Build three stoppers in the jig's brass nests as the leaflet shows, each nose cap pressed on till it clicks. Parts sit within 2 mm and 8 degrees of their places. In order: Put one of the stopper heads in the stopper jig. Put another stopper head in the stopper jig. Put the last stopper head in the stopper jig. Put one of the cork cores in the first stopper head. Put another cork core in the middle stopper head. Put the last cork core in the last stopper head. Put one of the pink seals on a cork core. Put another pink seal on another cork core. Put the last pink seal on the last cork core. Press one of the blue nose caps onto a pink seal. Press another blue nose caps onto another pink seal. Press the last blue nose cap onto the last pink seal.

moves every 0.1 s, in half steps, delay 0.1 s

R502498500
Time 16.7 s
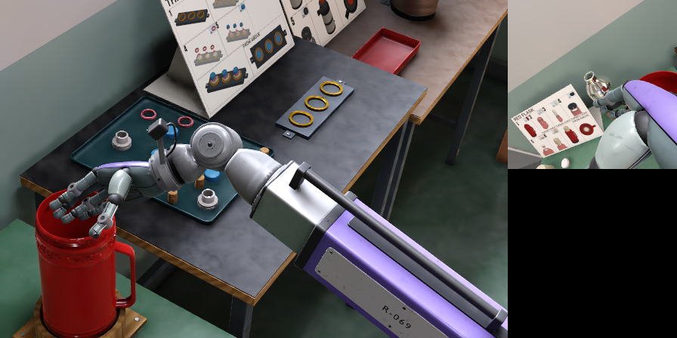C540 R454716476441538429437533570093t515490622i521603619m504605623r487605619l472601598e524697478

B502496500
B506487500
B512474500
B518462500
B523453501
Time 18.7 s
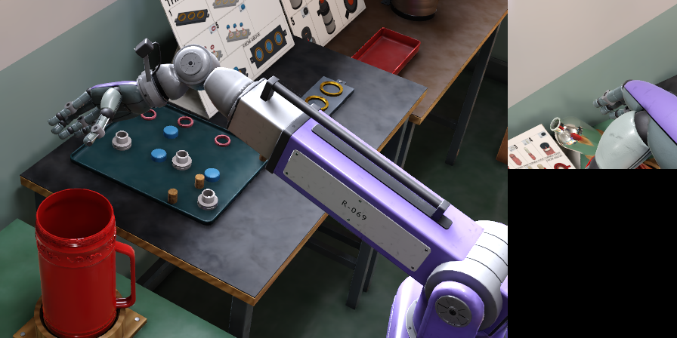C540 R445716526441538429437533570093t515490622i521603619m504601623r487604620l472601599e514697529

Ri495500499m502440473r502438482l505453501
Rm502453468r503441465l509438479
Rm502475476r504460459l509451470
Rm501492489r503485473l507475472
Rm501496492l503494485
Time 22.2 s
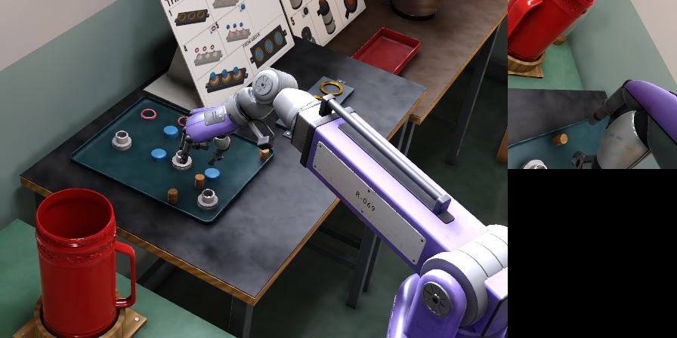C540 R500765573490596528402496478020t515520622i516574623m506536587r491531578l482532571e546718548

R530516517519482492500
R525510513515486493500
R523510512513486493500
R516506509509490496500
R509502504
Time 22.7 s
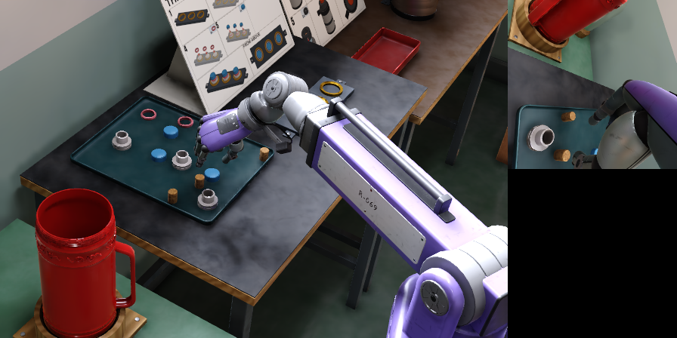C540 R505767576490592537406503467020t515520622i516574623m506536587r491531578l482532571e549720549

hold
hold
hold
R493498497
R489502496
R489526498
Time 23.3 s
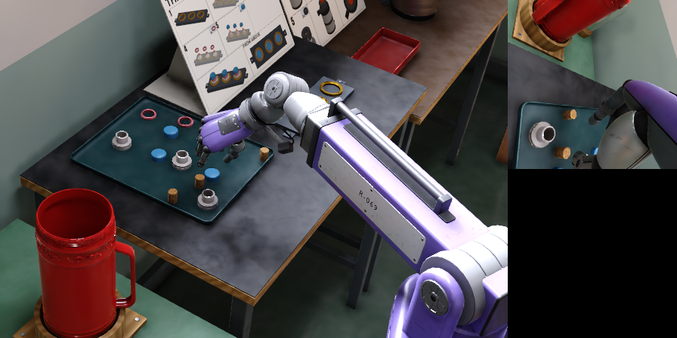C540 R504768576490592537406503467020t515520622i516574623m506536587r491531578l482532571e548720549

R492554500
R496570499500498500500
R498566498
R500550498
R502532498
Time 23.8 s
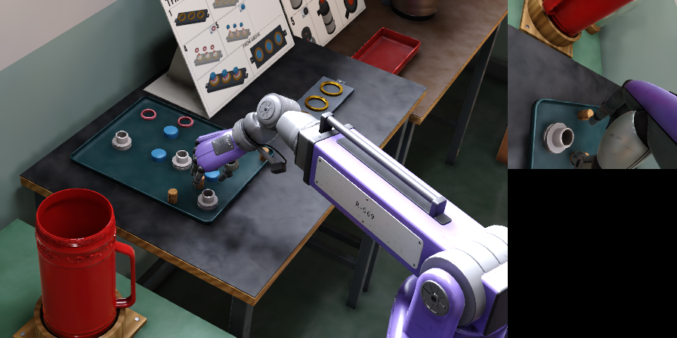C540 R503782576490592537406503466020t515520622i516574623m506536587r491531578l482532571e547731549

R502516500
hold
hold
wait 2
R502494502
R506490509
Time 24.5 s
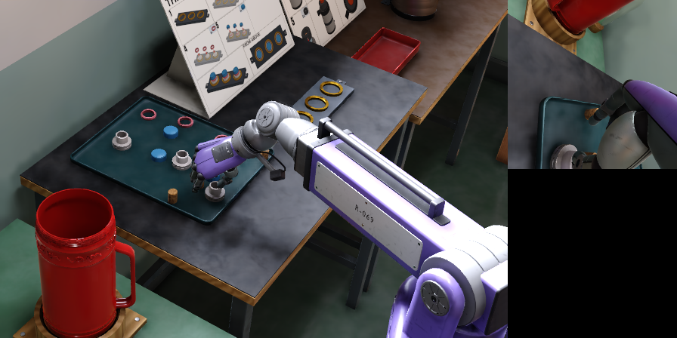C540 R503784576490592537406503467020t515520622i516574623m506536587r491531578l482532571e547733549

R513492524500504500500
R519498535500508500500
R518504531500508500500
R512506518
R505504507
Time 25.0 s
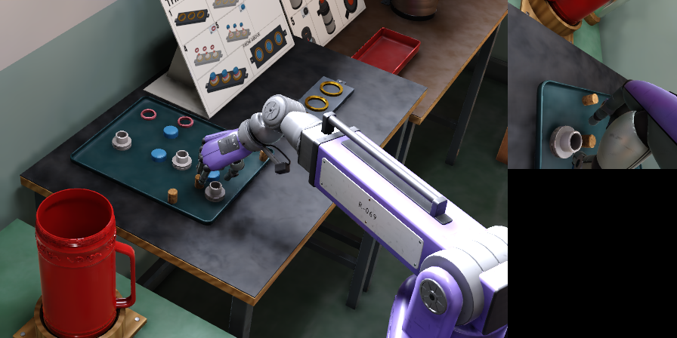C540 R506784582491592537404503470020t515520622i516574623m506536587r491531578l482532571e550733554

hold
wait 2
R500512500
R500524500
R500528500
R500520500
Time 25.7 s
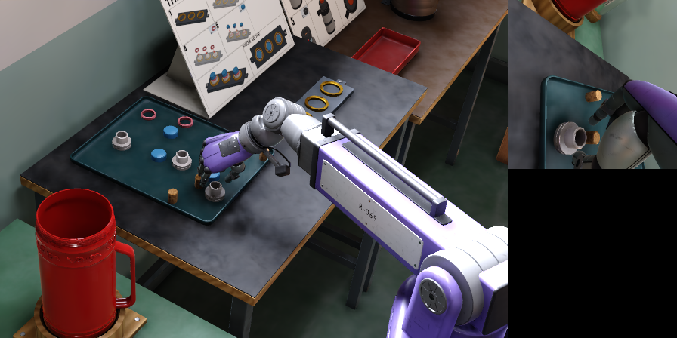C540 R507787582492592537405503470020t515520622i516574623m506536587r491531578l482532571e550736554

R500510500
hold
hold
hold
R502500500t500503500i500492500
Rt500506500i500491499
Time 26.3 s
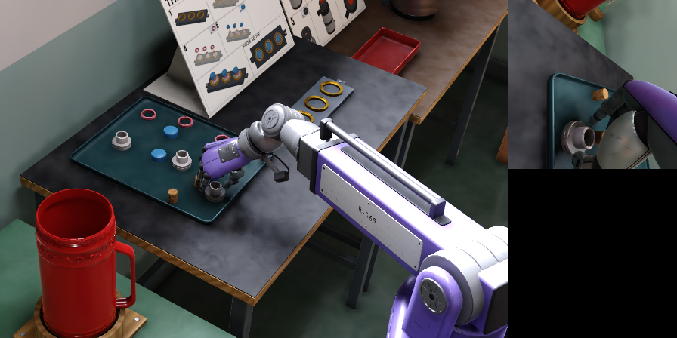C540 R507789582492592537404503471019t515520622i515573623m506536587r491531578l482532571e550737554

Rt500509500i500492499
R500500500t500502499i500496499
Rt500505498i500493499m500499497r500499496l501500497
R500498500t500507497i501490498m500498496l502499496
R502490500t501508498m500498496r500499496
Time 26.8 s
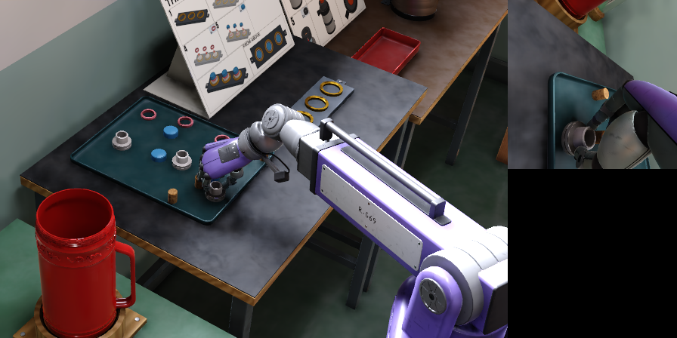C540 R507790582492592537404503471008t515526621i516564622m506535585r491531576l482532568e550738554

R504478501t501508498m500498496r500499496l502500496
R511462516500504500500m500498496r500499496l502500496
R523452536500508500500i501493499m501498496r500499496
R541458563500512500500m501499496r500499496l501499496
R556470587500512500500m500499496r500499496l500499496
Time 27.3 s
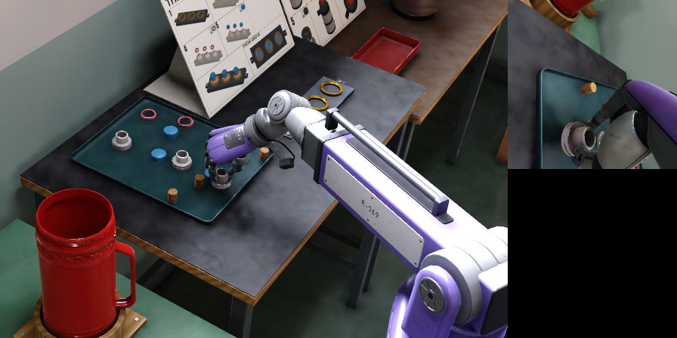C540 R511781589493592538403503475006t515527621i516564622m507533579r492529572l484531562e553731559

R564484600500514500500t501510498i502489498m500499496r500499496
R566492601502514500500t501511498m500499496r500499496l500500497
R566498599502514500500m500499496r500500496
R566498601502514500500
R566498601502514500500t501509498i500493499m500500497r500500497l501501499
